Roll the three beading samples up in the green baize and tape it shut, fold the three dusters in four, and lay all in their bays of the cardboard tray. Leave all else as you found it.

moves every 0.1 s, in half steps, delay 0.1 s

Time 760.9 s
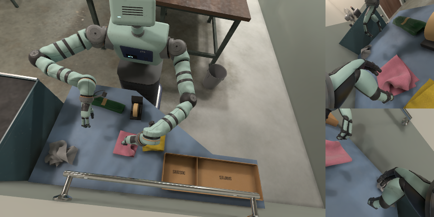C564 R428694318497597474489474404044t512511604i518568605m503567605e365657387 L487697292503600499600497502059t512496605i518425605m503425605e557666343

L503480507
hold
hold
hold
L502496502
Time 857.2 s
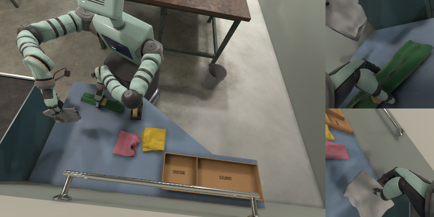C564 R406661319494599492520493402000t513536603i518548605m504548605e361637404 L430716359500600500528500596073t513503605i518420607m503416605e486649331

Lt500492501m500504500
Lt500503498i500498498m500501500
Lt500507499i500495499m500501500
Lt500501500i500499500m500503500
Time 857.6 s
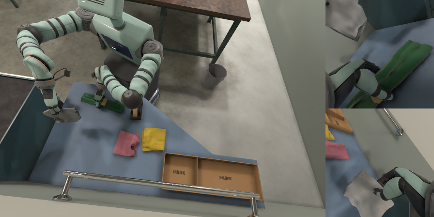C564 R406661319494599492520493402000t513536603i518548605m504548605e361637404 L430716359500600500528500596063t513496606i518421607m504420605e486649331

Lt500503499i500499499m500501500
Lt500499499i500503499m500502500
Li500502499
Lt500501500i500501500
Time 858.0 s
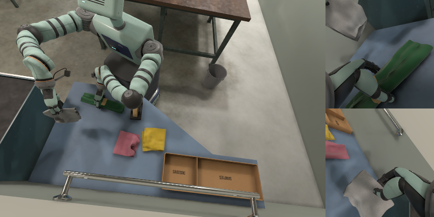C564 R406661319494599492520493402000t513536603i518548605m504548605e361637404 L430716359500600500528500596067t513500605i518419605m504421605e486649331

Lt500495501i500504501m500504500
Lt500497500i500504500m500503500
Li500504500
Lt500499499
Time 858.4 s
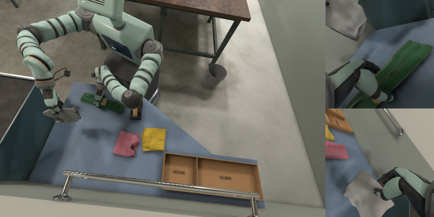C564 R406661319494599492520493402000t513536603i518548605m504548605e361637404 L430716359500600500528500596059t513497605i517425605m504425605e486649331

Lt500499500m500502500
Lt500494500i500504500m500505500
Lt500489500i500508500m500506499
Lm500505500
Lt500490500i500507500m500506500
Lt500490499i500507499m500506499
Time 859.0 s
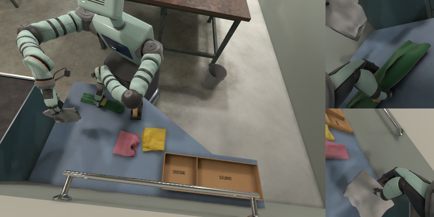C564 R406661319494599492520493402000t513536603i518548605m504548605e361637404 L430716359500600500528500596048t513491605i518430605m504430605e486649331

Lt500492499i500507499m500507499
Lt500492498i500507499m500507499
Lt500494499m500506500
Lt500493499i500506500m500506500
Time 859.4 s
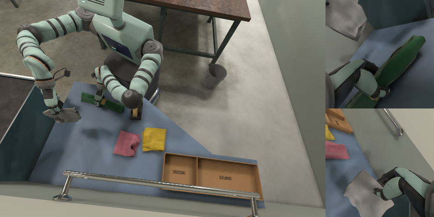C564 R406661319494599492520493402000t513536603i518548605m504548605e361637404 L430716359500600500528500596033t513482604i518437605m504436604e486649331

Lt500494499i500505500m500505500
Lt501493499i500505499m500505499
Lt501494499i500505499m500505499
Lt500494499i500505499
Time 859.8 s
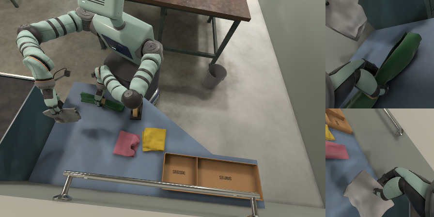C564 R406661319494599492520493402000t513536603i518548605m504548605e361637404 L430716359500600500528500596023t513477603i518443605m504442605e486649331

Lt500494499m500504500
hold
Lt500493499i500504500m500504500
Li500505499m500504499
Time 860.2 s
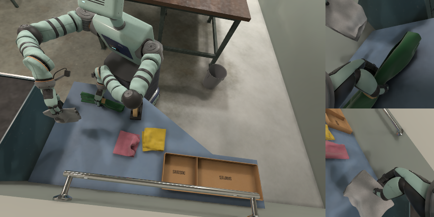C564 R406661319494599492520493402000t513536603i518548605m504548605e361637404 L430716359500600500528500596019t513476603i518444604m504444605e486649331

Lt501493498m500504499
Lt501492498i500506499m500505499
hold
hold
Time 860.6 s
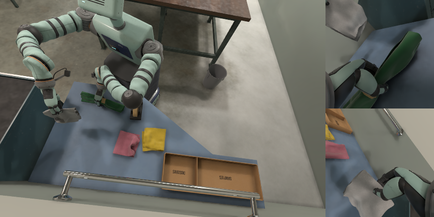C564 R406661319494599492520493402000t513536603i518548605m504548605e361637404 L430716359500600500528500596017t513475603i518446604m504446605e486649331

hold
hold
Lm500504499
Lt501491499i499505499
hold
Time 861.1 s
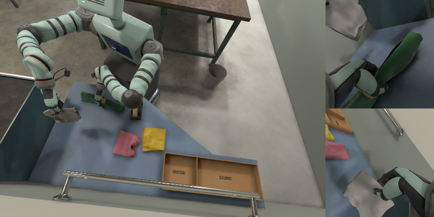C564 R406661319494599492520493402000t513536603i518548605m504548605e361637404 L430716359500600500528500596016t513476603i518446605m504447605e486649331

Lt500492498i500505499m500503499
Lt500492498i500506499m500504499
hold
Lt501492498
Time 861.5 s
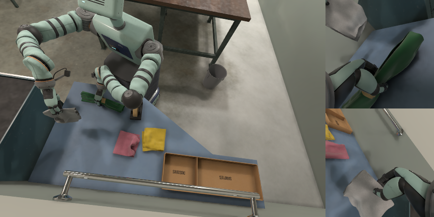C564 R406661319494599492520493402000t513536603i518548605m504548605e361637404 L430716359500600500528500596012t513473604i518448605m503449605e486649331

Lt501492498i500506499m500503499
hold
Lm500503499
Lt501491498i499506498m500504499
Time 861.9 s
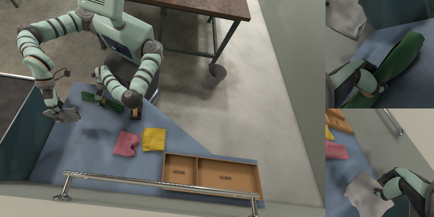C564 R406661319494599492520493402000t513536603i518548605m504548605e361637404 L430716359500600500528500596011t513473604i518448605m503450605e486649331

L500494502
L502490502
L502484502i500506498
L500480502
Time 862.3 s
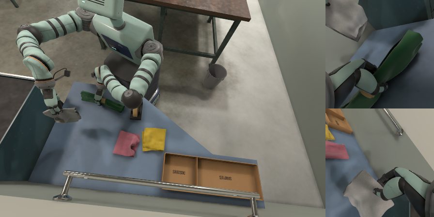C564 R406661319494599492520493402000t513536603i518548605m504548605e361637404 L430715359500600500528500596011t513473604i517449605m503451605e486649331

L500476502
L502476502
L502478500
L500478500
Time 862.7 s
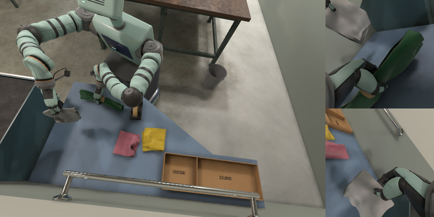C564 R406661319494599492520493402000t513536603i518548605m504548605e361637404 L430711359500600500528500596010t513473604i518449605m503451605e486645332

L500478500
L500482500
L500488500
hold
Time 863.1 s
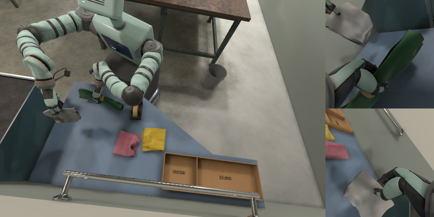C564 R406661319494599492520493402000t513536603i518548605m504548605e361637404 L430707358500600500528500596010t513473604i518449605m503451605e487642332

hold
hold
R500496502500502500500 L502480500
R499494504500506498500 L502462498
R499494506500508498500 L503450495e519476498
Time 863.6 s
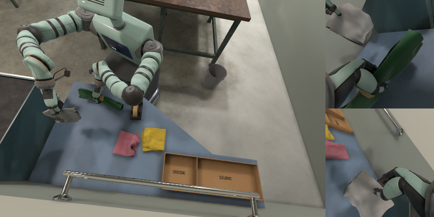C564 R406661319494600492519493402000t513536603i518548605m504548605e361637404 L430705358500600500528500596010t513473604i518449604m503451605e488640332

R499494506500508500500 L504442493e523474499
R499492506500508500500 L505442489
R498492508500510498500 L505446485
R500494510500510498500 L510454484500498500500
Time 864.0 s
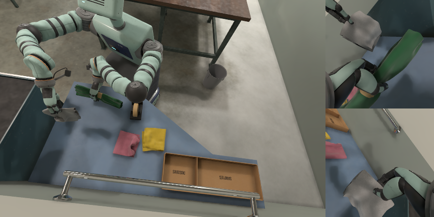C564 R405660320495600492513493401000t513536603i518548605m504548605e361635404 L430694356500600500528500596010t513473604i518449604m503451605e492633332

R502492511500510498500 L513460480
R503492515500510498500 L520464476
R504494519500510498500 L531466470
R507494524500510498500 L538468466
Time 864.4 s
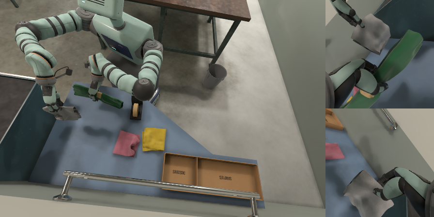C564 R405660322496600493505493400000t513536603i518548605m504548605e360634405 L433685351500600501527499596010t513473604i518449604m503451605e500628332

R506494528500512498500 L545472463
R506494528500512498500 L547476463
R506494528500510498500 L547480463e569514505
R504494530500510498500 L546488467e564520506
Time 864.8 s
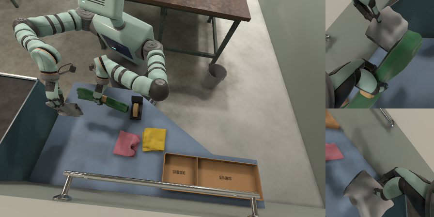C564 R407659327497600493496493400000t513536603i518548605m504548605e359631407 L443680342499600501528500596010t513473604i518449604m503451605e516628332

R506496530500510498500 L543492471
R506496528500510500500 L543494471
R508496528500508500500 L545494471
R510496531500508498500 L547494474
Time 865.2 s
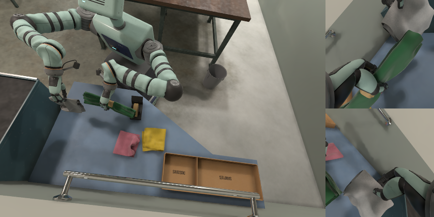C564 R408659333498600493488493401000t513536603i518548605m504548605e357628410 L453678335499600501528500596010t513473604i518449604m503451605e531631334

R509496533500508498500 L547494474500498500500
R509496533500508500500 L549494474
R509498533500510500500 L548496476498498498500
R511498535500510498500 L550496476
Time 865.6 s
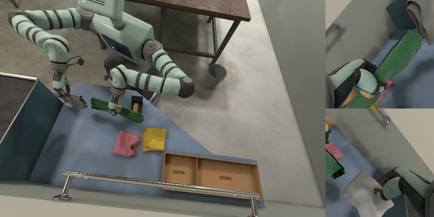C564 R410659340498600493482493402000t513536603i518548605m504548605e356625412 L464678328499600501527499596010t513473604i518449604m503451605e545631340

R511496535502508498500 L550496478
R508496528502506500500 L541494482
R506496520500504500500 L527494490500498500500
L513496497
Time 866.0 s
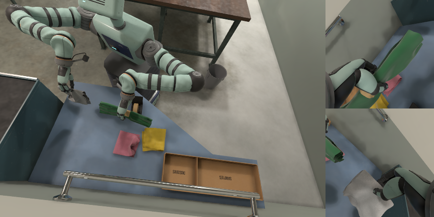C564 R412659346498600493476493403000t513536603i518548605m504548605e357621414 L474678322500600500526500596010t513473604i518449604m503451605e556631348

L502496500
hold
R499496504
hold
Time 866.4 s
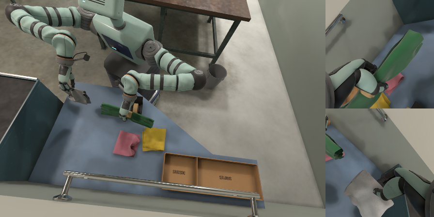C564 R413659347498600493475493403000t513536603i518548605m504548605e357620414 L476678322500600501526499597010t513473604i518449604m503451605e557630350

hold
hold
hold
hold
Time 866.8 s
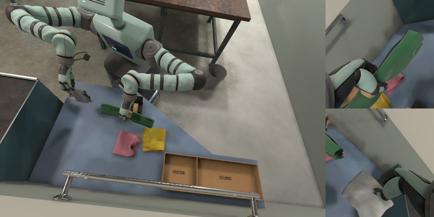C564 R413659347498600493475493403000t513536603i518548605m504548605e357620414 L476678322500600501526499597010t513473604i518449604m503451605e557630350

hold
hold
B500501500
B499502500
